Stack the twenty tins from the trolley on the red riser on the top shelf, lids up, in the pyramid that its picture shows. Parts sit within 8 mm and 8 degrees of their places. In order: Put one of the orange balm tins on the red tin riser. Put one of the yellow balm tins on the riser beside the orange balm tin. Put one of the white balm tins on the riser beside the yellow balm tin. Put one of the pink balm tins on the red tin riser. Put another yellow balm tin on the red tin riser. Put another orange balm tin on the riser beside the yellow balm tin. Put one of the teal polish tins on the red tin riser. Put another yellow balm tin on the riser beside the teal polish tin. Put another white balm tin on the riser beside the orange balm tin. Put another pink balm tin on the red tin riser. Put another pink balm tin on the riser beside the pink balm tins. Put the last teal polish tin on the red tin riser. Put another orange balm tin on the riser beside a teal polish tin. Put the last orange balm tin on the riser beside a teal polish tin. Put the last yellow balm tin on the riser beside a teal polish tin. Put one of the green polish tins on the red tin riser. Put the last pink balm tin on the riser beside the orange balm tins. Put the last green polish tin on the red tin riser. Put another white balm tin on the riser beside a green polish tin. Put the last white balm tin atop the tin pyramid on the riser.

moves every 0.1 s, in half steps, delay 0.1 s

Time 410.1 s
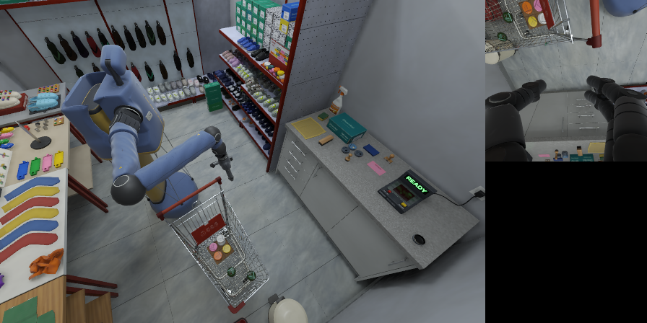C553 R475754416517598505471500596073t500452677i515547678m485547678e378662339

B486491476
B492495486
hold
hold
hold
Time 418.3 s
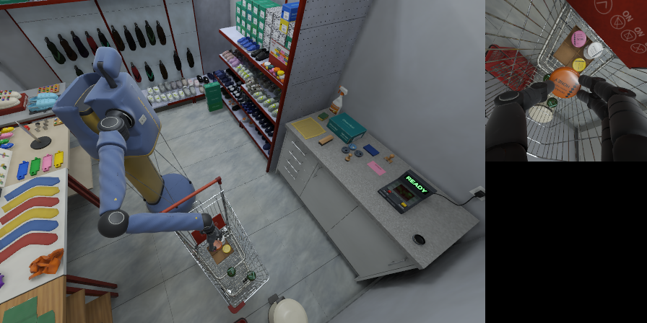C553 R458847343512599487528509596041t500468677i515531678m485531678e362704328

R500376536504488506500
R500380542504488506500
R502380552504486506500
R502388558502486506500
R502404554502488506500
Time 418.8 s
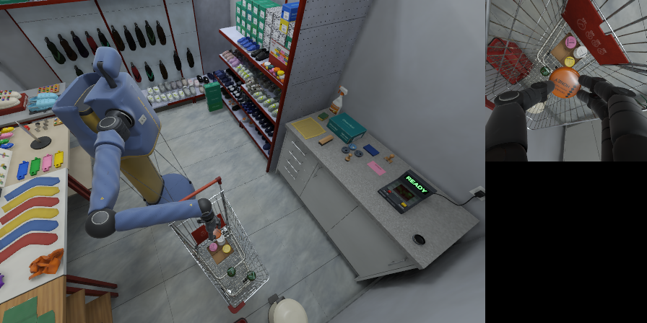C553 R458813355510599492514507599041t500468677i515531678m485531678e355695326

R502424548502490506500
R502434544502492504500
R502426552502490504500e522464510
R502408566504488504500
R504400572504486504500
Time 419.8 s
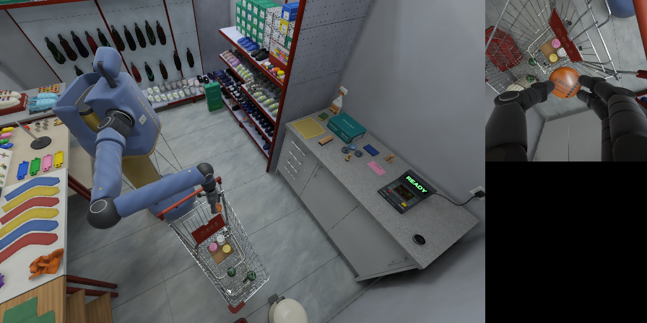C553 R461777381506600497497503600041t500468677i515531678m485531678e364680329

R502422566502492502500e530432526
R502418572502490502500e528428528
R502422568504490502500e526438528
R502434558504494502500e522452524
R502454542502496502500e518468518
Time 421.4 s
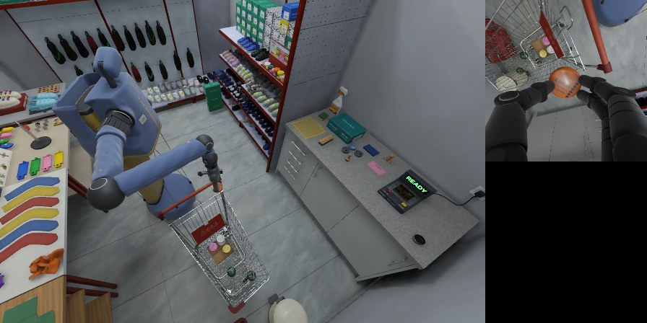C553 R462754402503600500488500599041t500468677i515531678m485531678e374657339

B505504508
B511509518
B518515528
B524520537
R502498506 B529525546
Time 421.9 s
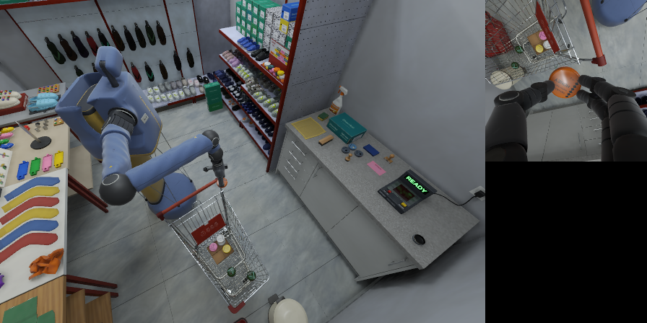C553 R472753414504600501483500599041t500468677i515531678m485531678e388657347

B533530555
B537534562
B541537569
B544540574
B547543578
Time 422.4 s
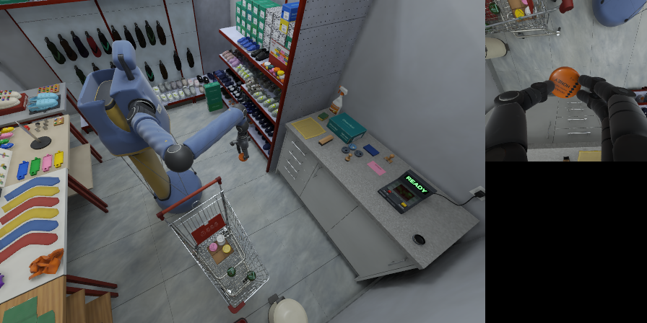C553 R507754470503600501463500593041t500468677i515531678m485531678e438657387

B549545581
B549545582
B549546583
B547545581
B547545580
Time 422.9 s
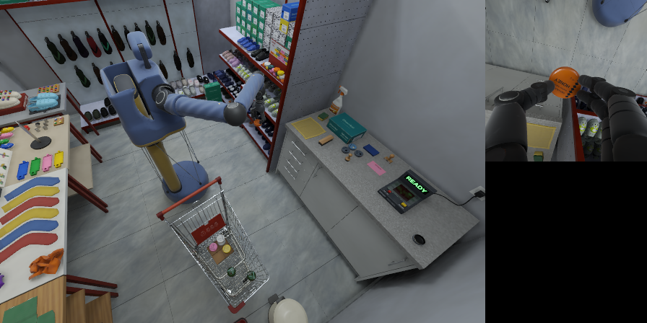C553 R537754570503600502435500576041t500468677i515531678m485531678e502657477

B545541575
B543539572
B539535565
B535532559
B531528551
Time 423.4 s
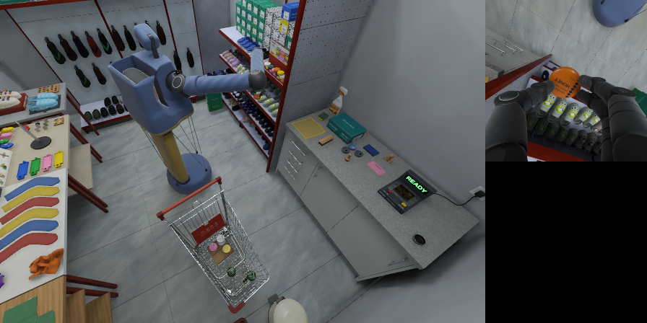C553 R536754647502600502418500558041t500468677i515531678m485531678e523657539

B526523542
B521518534
B515513524
B508507514
hold
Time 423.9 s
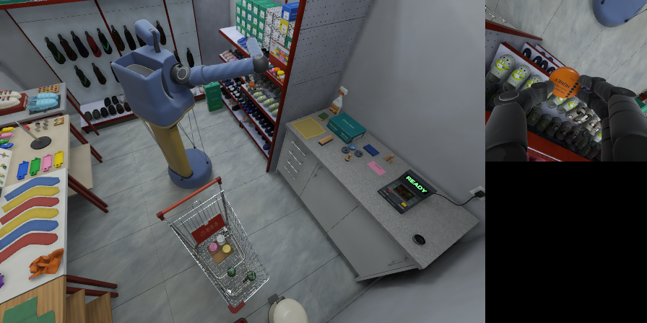C553 R526754694502600502411501545041t500468677i515531678m485531678e530657585

hold
hold
hold
hold
R508486522e494474516
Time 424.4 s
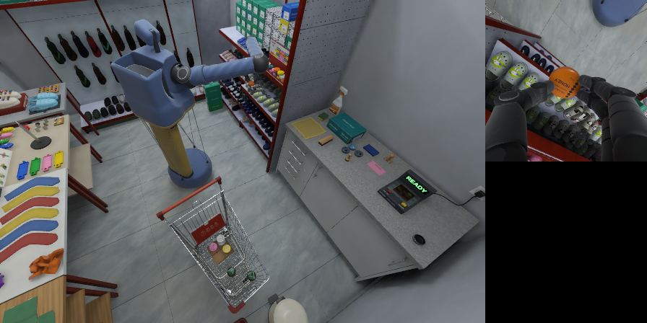C553 R526754695502600503410500544041t500468677i515531678m485531678e530657586

R524472538e490458532
R536458554500498500500e490460550
R542456566e492468562
R552452578500498498500e488464574
R556452582500496498500e478446584
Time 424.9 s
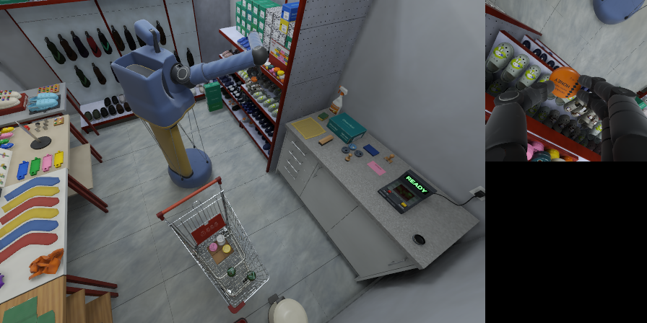C553 R536746708501600503410500544041t500468677i515531678m485531678e528645601

R560452584e475446588
R562450584502498498500e477462592
R566456584502496496500e477478596
R570462582e475486604
R572468582500498498500e473494612
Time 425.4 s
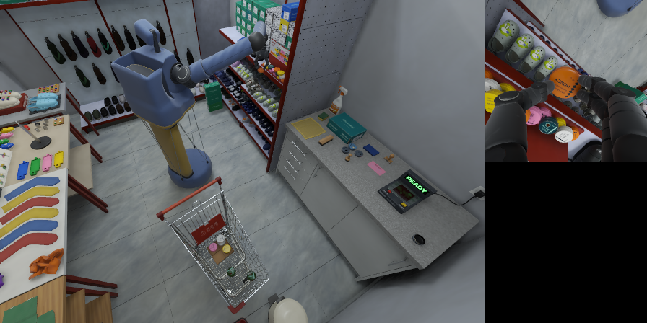C553 R554735730501600502409500541041t500468677i515531678m485531678e521635627

R576470582502498498500e471502620
R576482576502496496500
R576492568
R566504556
R556514544
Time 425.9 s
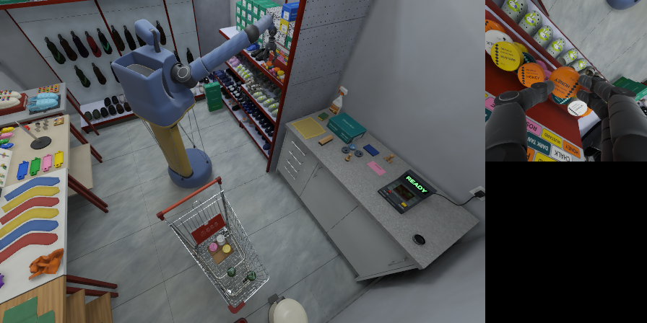C553 R573730748500600503408499539041t500468677i515531678m485531678e515636651

R540522528
R524522514
R510514504
R500502498500500498500
hold
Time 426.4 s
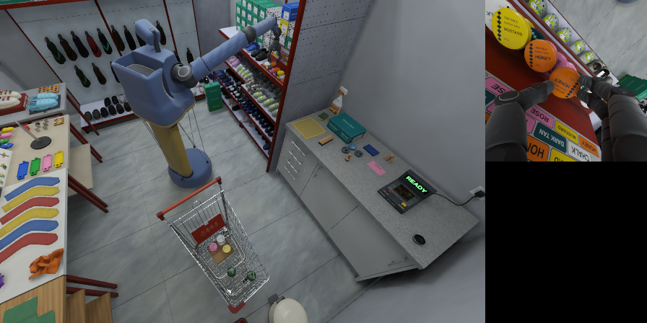C553 R584736756501600503408500539041t500468677i515531678m485531678e511644667

hold
hold
hold
R496498500
R494498500
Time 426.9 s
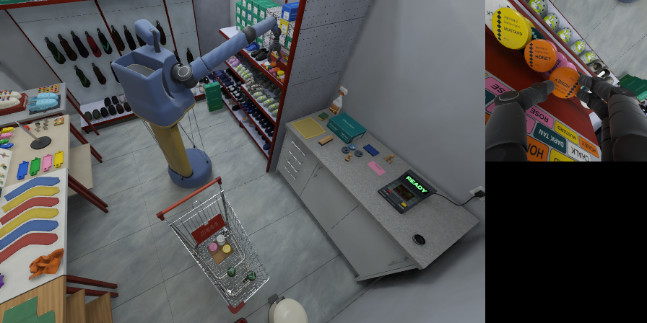C553 R584736756501600503408500539041t500468677i515531678m485531678e511644667

R494498500
hold
hold
R494506494
R494516492
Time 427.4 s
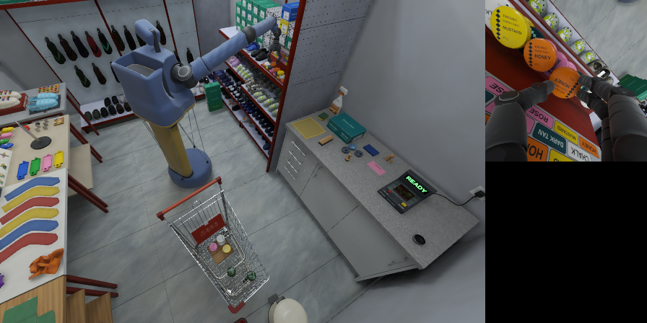C553 R584736756501600503408500539041t500468677i515531678m485531678e511644667

R496520492
R496520494
R496516498
R496512498
hold
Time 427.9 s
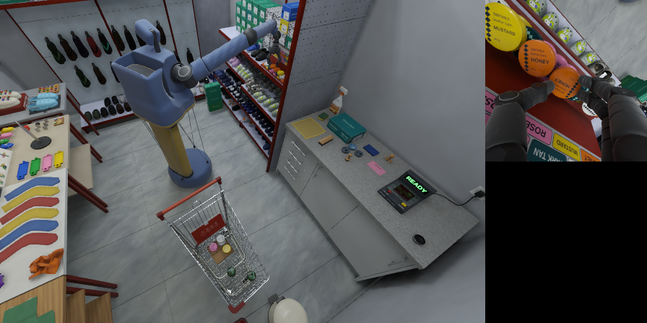C553 R584742755501600503408500539041t500468677i515531678m485531678e513647665

hold
hold
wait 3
R494494500
hold
hold
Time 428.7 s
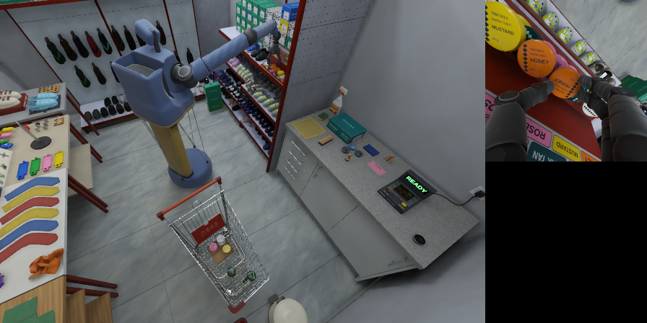C553 R584742755501600503408500539041t500468677i515531678m485531678e513647665

hold
Rt500511497i500492498m500492498
R496494496t500504499i500498499m500498499
Rt500496500i500504500m500504500
R496494498t500493500i500507500m500507500
R496494498t500492500i500507500m500507500
R496494498t500495500
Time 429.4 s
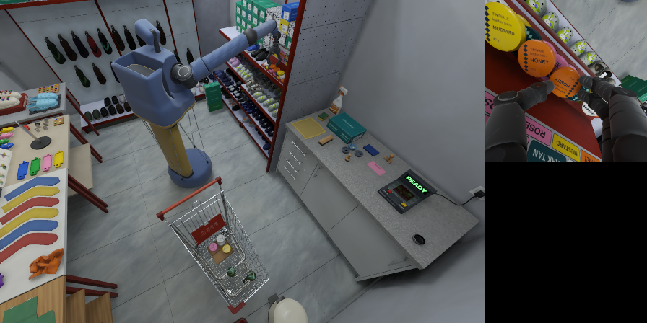C553 R584742755501600503408500539050t500463677i515535678m485535678e513647665

Ri500502500m500502500
hold
hold
R494478498
R492458496
R478438490e486474506
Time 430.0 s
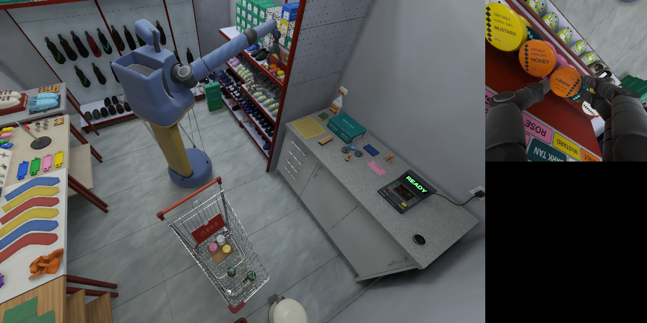C553 R584739755501600503408500539056t500460676i515538678m485538678e512645665

R462434478e492462482
R440446462502500500500e514460440
R422462448e525466406
R414486434504500500500e535480390
R412508425504500500500e539498378
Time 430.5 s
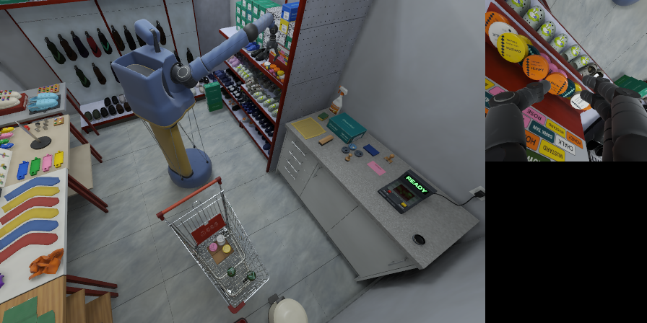C553 R570726747503600504408501539056t500460676i515538678m485538678e516633642

R414526418506500500500e541516376
R415536412506502502500e541530376
R421544410506500502500e535536382
R423550406506500500500
R425552404506500500500
